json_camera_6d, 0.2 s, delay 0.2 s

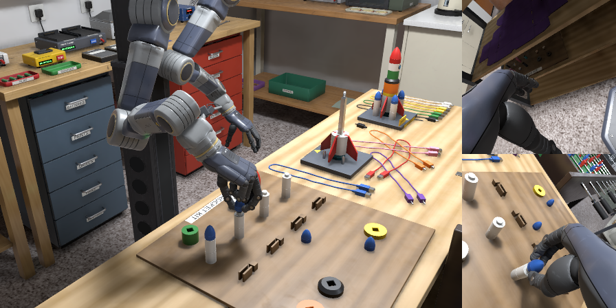R 16 105 978, 2 89 45, 99 5 -14, 13, tips 15 33 124, 24 62 125, 6 61 125, -10 43 56, -22 41 51. L 39 -28 1774, 1 89 46, -92 -17 36, 96, tips 15 12 123, 21 -106 124, 4 -106 125, -13 -107 122, -28 -104 102. Base. Camera 1428, -1 -89 -45
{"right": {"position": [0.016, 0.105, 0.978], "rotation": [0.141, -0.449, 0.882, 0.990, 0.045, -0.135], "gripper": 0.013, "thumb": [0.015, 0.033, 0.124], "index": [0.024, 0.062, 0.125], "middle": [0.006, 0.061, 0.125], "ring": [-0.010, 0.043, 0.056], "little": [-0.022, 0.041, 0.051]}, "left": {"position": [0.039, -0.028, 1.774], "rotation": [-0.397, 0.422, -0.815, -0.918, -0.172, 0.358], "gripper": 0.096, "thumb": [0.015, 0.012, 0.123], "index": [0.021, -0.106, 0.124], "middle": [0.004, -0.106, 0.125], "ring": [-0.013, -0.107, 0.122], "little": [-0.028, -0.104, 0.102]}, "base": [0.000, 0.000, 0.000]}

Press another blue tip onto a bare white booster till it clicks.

{"right": {"position": [0.015, 0.115, 0.984], "rotation": [0.141, -0.439, 0.887, 0.990, 0.037, -0.139], "gripper": 0.000, "thumb": [0.017, 0.054, 0.116], "index": [0.022, 0.050, 0.121], "middle": [0.005, 0.051, 0.120], "ring": [-0.010, 0.043, 0.056], "little": [-0.021, 0.041, 0.051]}, "left": {"position": [0.039, -0.028, 1.774], "rotation": [-0.397, 0.421, -0.815, -0.918, -0.172, 0.358], "gripper": 0.096, "thumb": [0.015, 0.012, 0.123], "index": [0.021, -0.106, 0.124], "middle": [0.004, -0.106, 0.125], "ring": [-0.013, -0.107, 0.122], "little": [-0.028, -0.104, 0.102]}, "base": [0.000, 0.000, 0.000]}
